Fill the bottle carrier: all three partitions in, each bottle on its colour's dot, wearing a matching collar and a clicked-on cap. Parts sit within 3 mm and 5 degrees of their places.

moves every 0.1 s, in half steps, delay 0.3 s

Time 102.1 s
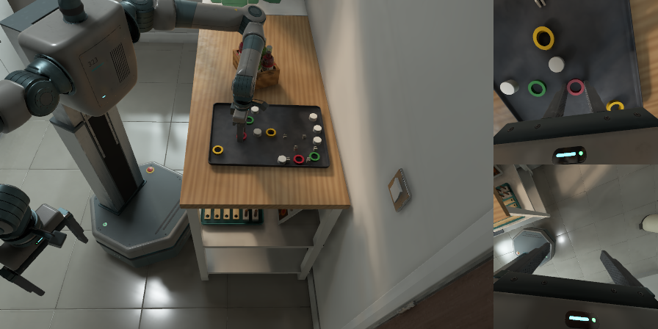C554 R401707318500600500456500410128e317650329 L505775480500600500479500402040e510695565

L499454506
L500428525
L499412549
L501412582
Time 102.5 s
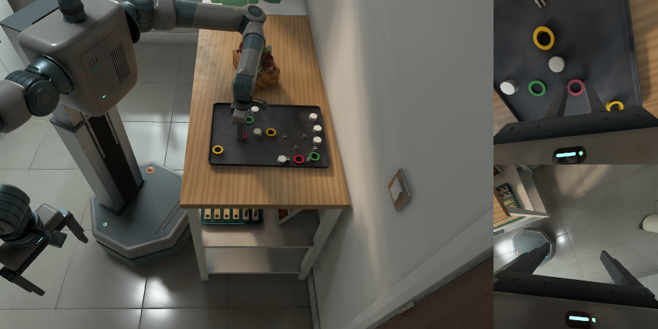C554 R401707318500600500456500410128e317650329 L505772480500600500479500402040e510694565

L498422605
L498430620e451452614
L499434626e441452617
L499434626e433450617
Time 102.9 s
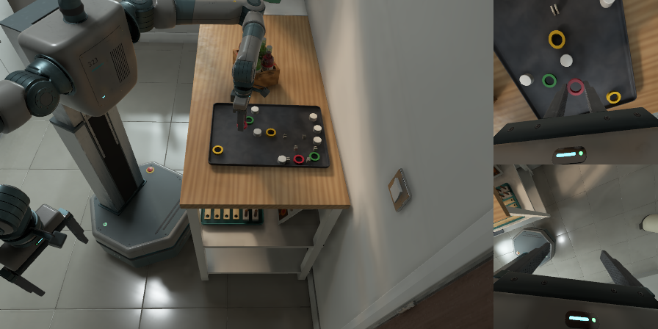C554 R401707318500600500456500410128e317650329 L505759489500600499479499402040e507686577

L499436626
L499436626
L499436626
L499436626
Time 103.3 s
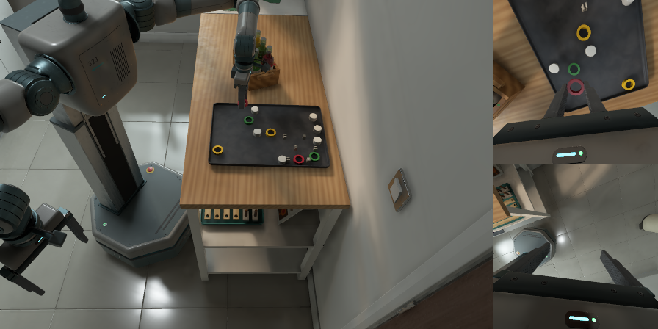C554 R401707318500600500456500410128e317650329 L505748509500600499479499402040e496678597

L498436624
L498436624
L499436626
L499436626
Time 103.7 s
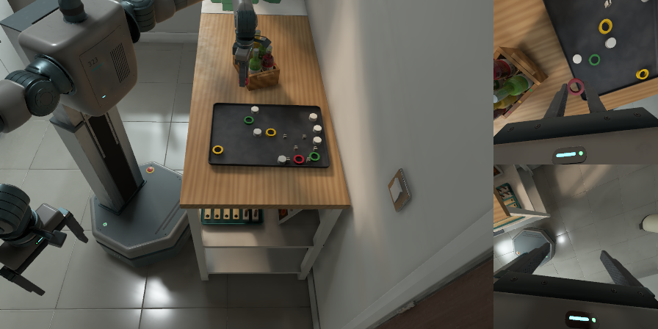C554 R401707318500600500456500410128e317650329 L505737530500600499479499402040e480673614

L499436626
L498434624
L498436624
L499438626e422502537
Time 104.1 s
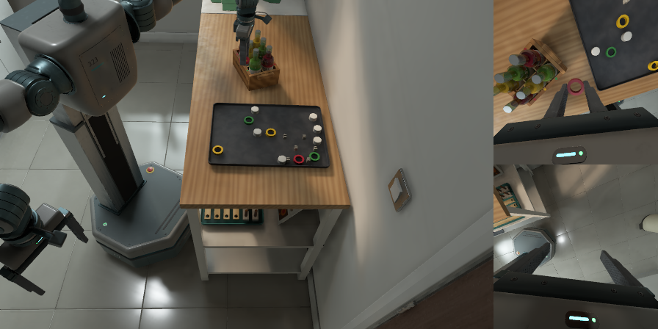C554 R401707318500600500456500410128e317650329 L506725553500600499479499402040e463670627

L497444628e427508530
L498468630
L497500628
L499538609
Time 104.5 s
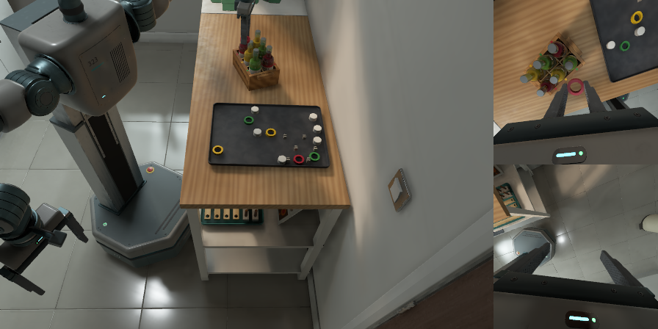C554 R401707318500600500456500410128e317649329 L506715574500600499479499402040e449670633

L497566585
L498570552e460506512
L498560527
L500536510
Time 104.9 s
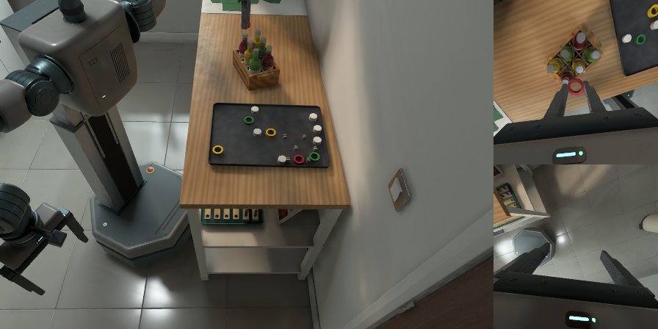C554 R401707318500600500456500410128e317649329 L506719593499600499479499402040e437671637

hold
L498504500
hold
hold
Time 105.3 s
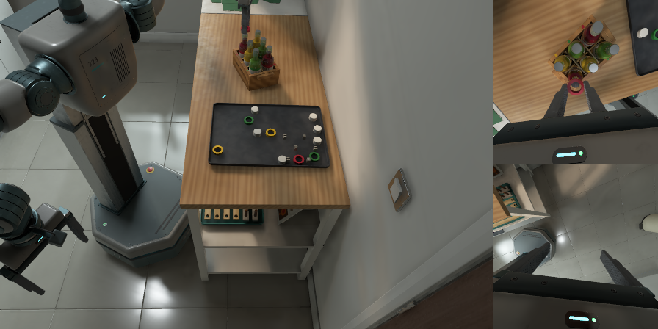C554 R401707318500600500456500410128e317649329 L506726596499600500479500402040e433672638

L498510500
L496522501
L496532501
L496538501
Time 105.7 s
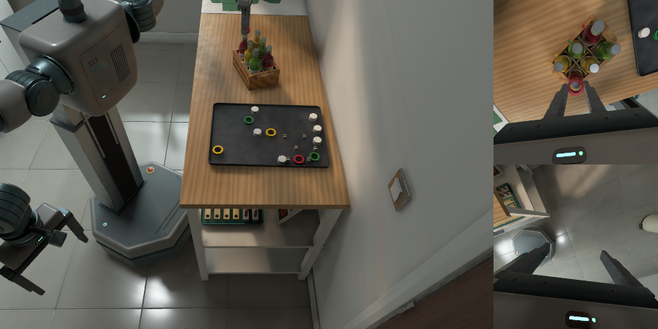C554 R401707318500600500456500410128e317649329 L506727596500600500479500402040e433672638

L498548500500500498500
L498556500
L498554500
L498544500e500504502
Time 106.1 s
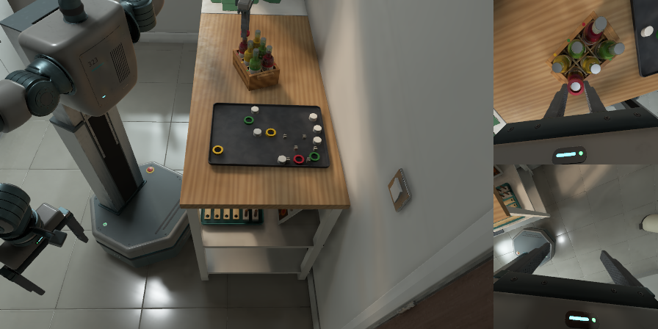C554 R401707318500600500456500410128e317649329 L506732596500600500479500402040e432672638

L498528500e502504500
Le502504500
hold
hold
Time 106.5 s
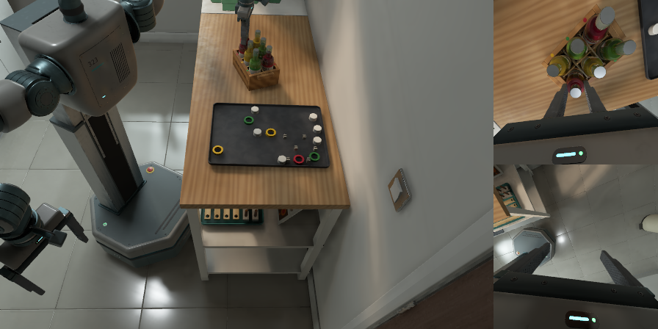C554 R401707318500600500456500410128e317649329 L506742596500600500479500402040e432672638

hold
L499500502500500500512
hold
hold
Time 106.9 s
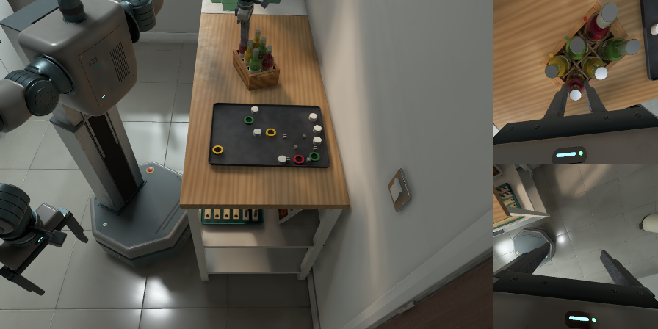C554 R401707318500600500456500410128e317649329 L506742596500600500479500402040e432672638

L498498500
L498486500
L498466500
L499438496
L500412490
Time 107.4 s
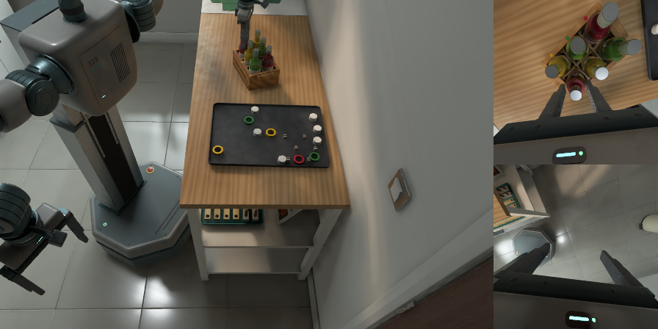C554 R401707318500600500456500410128e317649329 L506742596500600500479500402052e432672638

L505400470500500500506e535502494
L513402443e562504485
L522426412
L530460390
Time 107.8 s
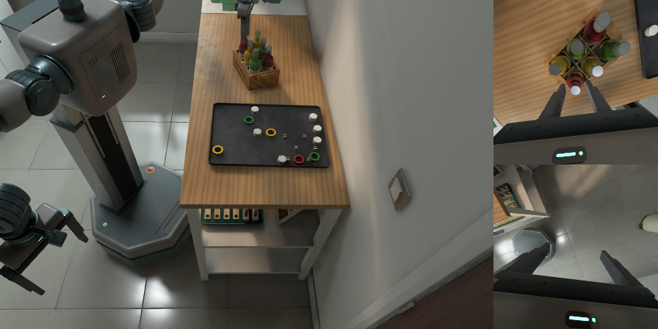C554 R401707318500600500456500410128e317649329 L506732596501600500479500402052e433671638

L533492377
L532512373
L531520371
L531524371
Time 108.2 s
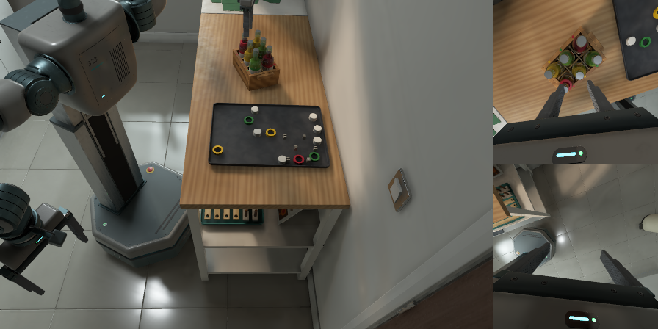C554 R401707318500600500456500410128e317649329 L511721578500600500479500402058e449671633

L531526371
L534530373
L533538377
L530552382
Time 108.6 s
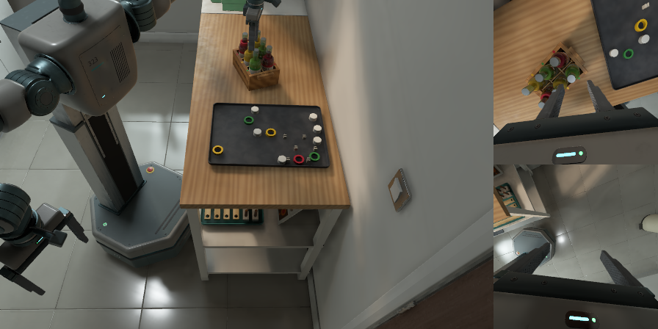C554 R401707318500600500456500410128e317649329 L516724559500600501479501402058e467670624

L527564387
L528570391e582518421
L528572391e579522416
L530570390e574522415
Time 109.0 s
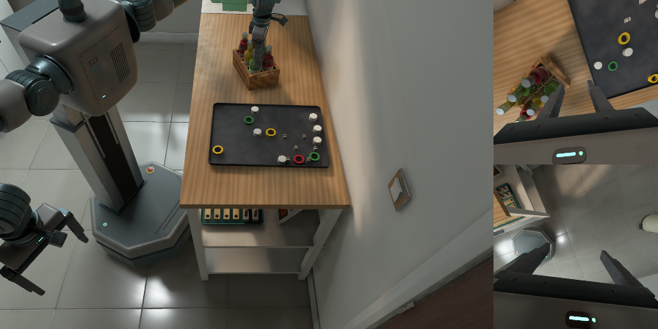C554 R401707318500600500456500410128e317649329 L522733536500600501479501402058e484673612

L528572391
L528572391
L528572393
L528572391
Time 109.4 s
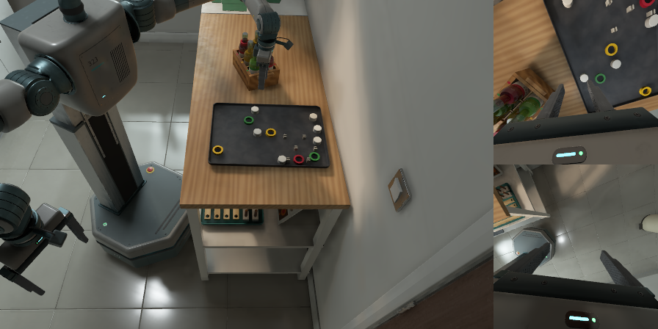C554 R401707318500600500456500410128e317650329 L527745518500600500479500402058e497676597

L527570395
L526564401
L522554419
L516542437
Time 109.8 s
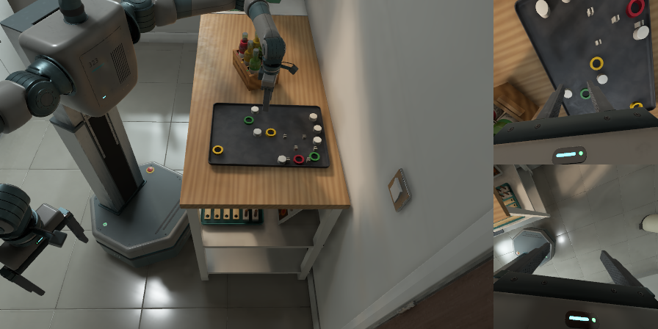C554 R401707318500600500456500410128e317650329 L531756501500600501479500402058e506683580

L511528458
hold
hold
hold
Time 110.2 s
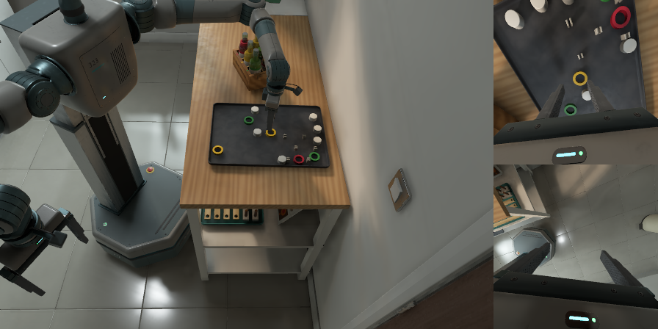C554 R401707318500600500456500410128e317650329 L535765488500600501479500402058e511688568

hold
hold
hold
hold
L501498504
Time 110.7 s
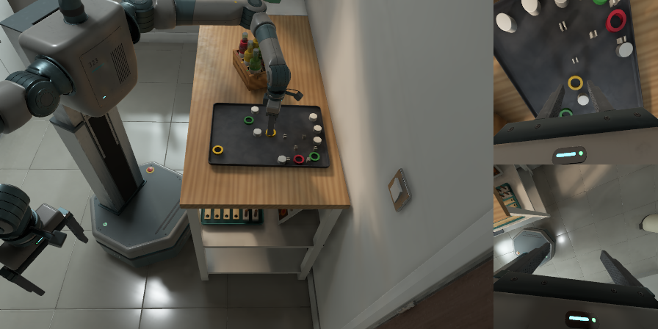C554 R401707318500600500456500410128e317650329 L536766486500600500479500402058e511688567

hold
hold
L499498502
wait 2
L499518502
L499536502
L497546503
L499542502
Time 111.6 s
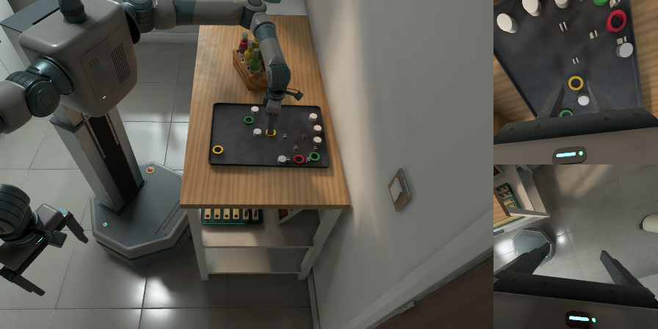C554 R401707318500600500456500410128e317650329 L536766486500600500479500402058e511688567

L499528502
hold
hold
L499500502500500500460
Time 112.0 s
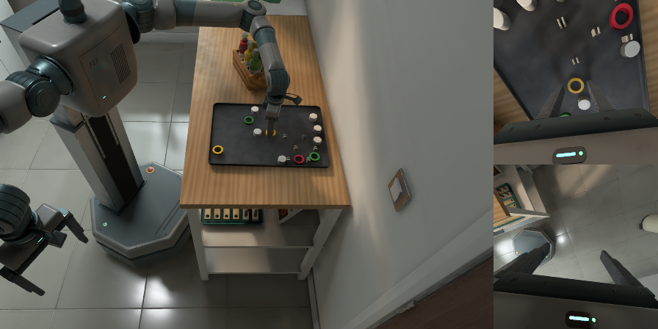C554 R401707318500600500456500410128e317650329 L536773486500600500479500402058e510692566

L499498502500500500460
L499498502500500500460e501492498
L499498502498500500490
L499494502498500500490
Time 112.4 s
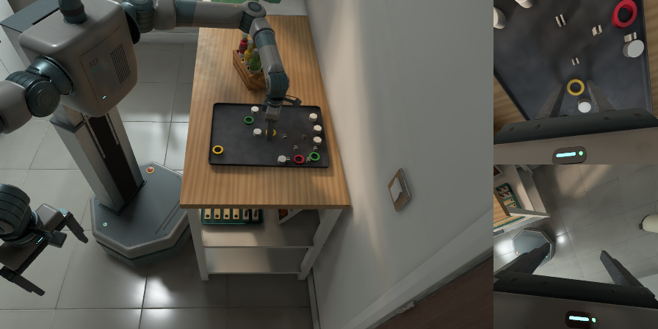C554 R401707318500600500456500410128e317650329 L535775486500600500479500402042e510692566

L499478502500500500490
L499454506
L498428525
L494410551
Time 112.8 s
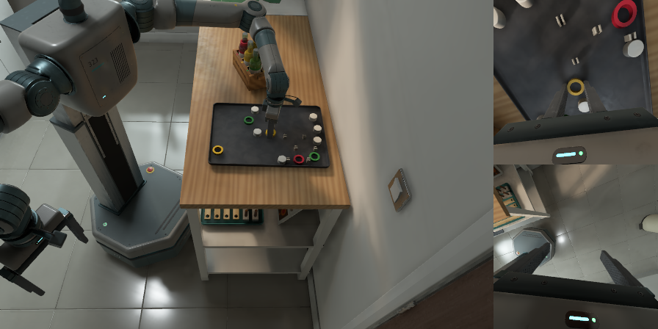C554 R401707318500600500456500410128e317650329 L535774486500600500479500402040e510691567

L488410581
L486418604
L483428619
L481430622
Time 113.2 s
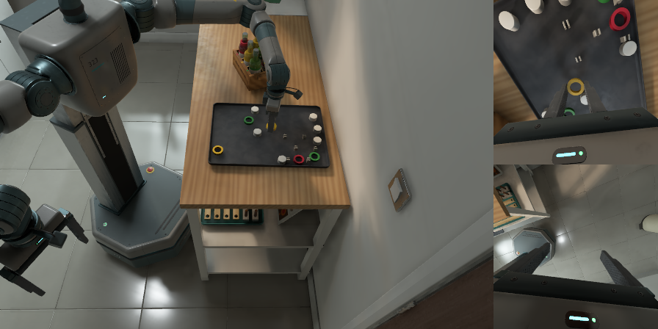C554 R401707318500600500456500410128e317650329 L535761493501600500479500402040e509684574

L482432623
L482432623
L482432623
L482432623
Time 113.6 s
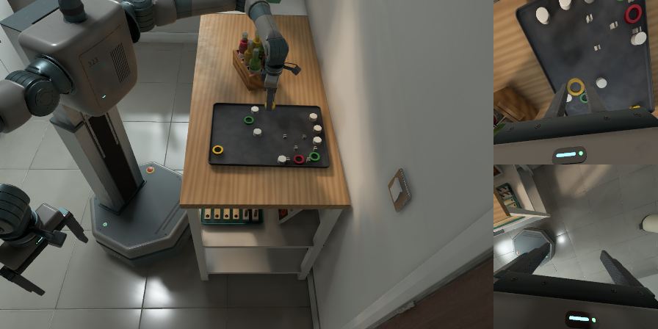C554 R401707318500600500456500410128e317650329 L532749512501600499479500402040e500679592

L482432623
L482430623
L482432623
L482434623
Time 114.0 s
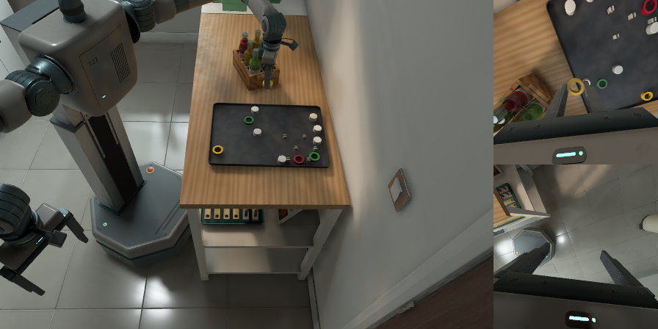C554 R401707318500600500456500410128e317650329 L530737533501600499479500402040e488674607

L480438626
L481440628
L481442628
L481442628
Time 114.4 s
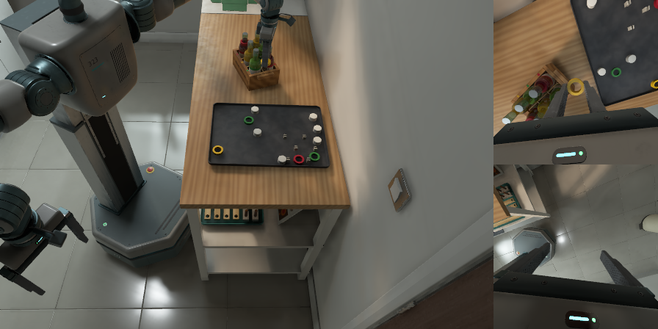C554 R401707318500600500456500410128e317650329 L527728551500600499479500402040e474671620

L481444628
L481448630
Re502498500 L481472630e434508532
Re500490502 L481502628
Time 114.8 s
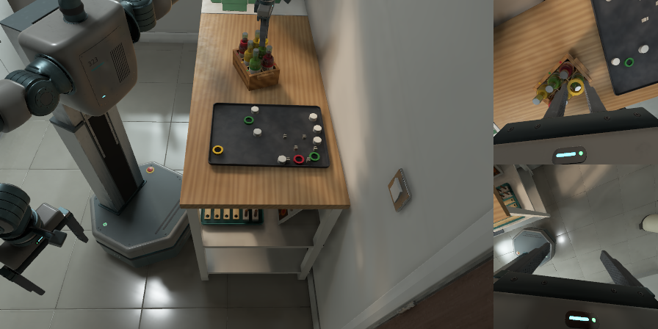C554 R401707318500600500456500410128e317650329 L524717575500600499479499402040e460670628

L483540609
L485566586
L490570554
L494558528
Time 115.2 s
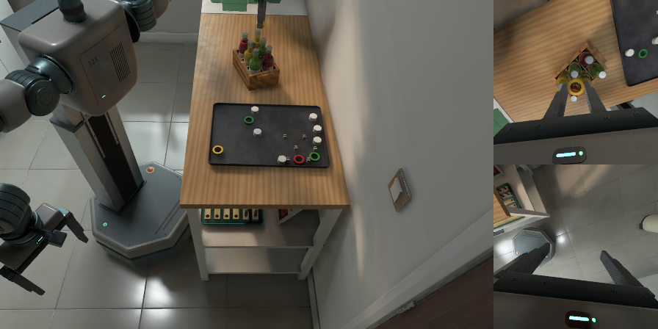C554 R401707318500600500456500410128e317649329 L522716596500600499479499402040e449671633

L498536509
hold
hold
hold
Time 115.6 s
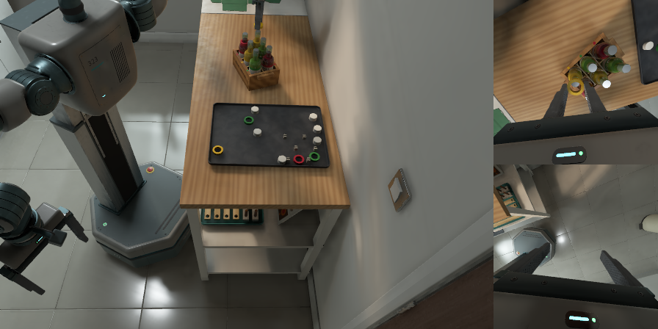C554 R401707318500600500456500410128e317648329 L521725603500600500479500402040e443671635

hold
hold
hold
L498498499
hold
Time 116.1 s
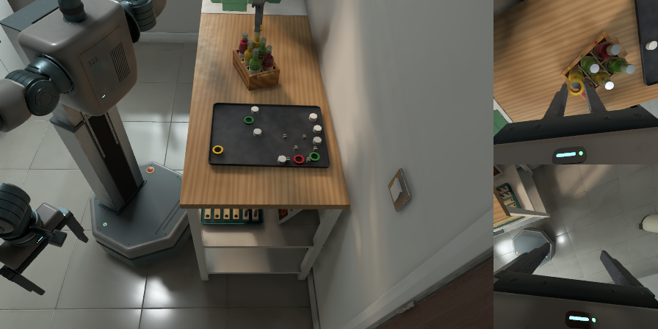C554 R401707318500600500456500410128e317648329 L521727602500600500479500402040e443671635

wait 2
L498510500
L496522501
L496532501
L496536501
L498546500
L498556500
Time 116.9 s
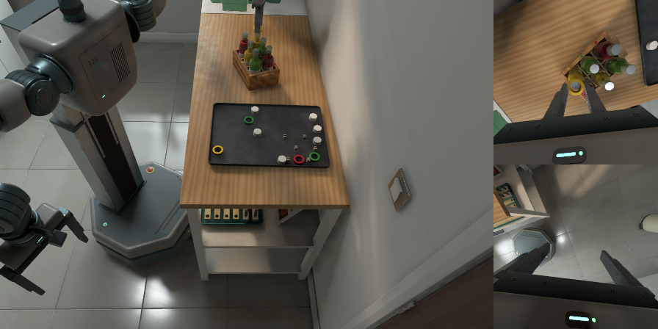C554 R401707318500600500456500410128e317648329 L521729602500600500479500402040e443671635

L498554500
L498544500
L498526500
hold
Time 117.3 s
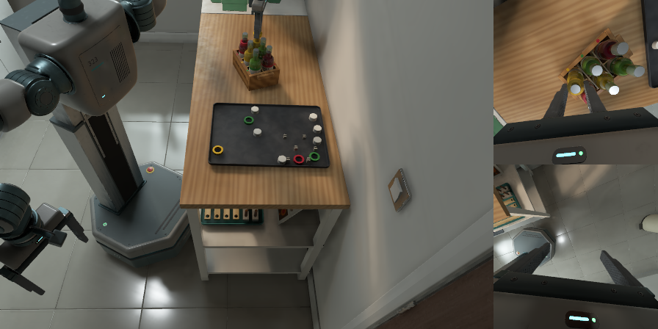C554 R401707318500600500456500410128e317648329 L521737602500600500479500402040e443671636

hold
hold
L498500500500500500512
hold
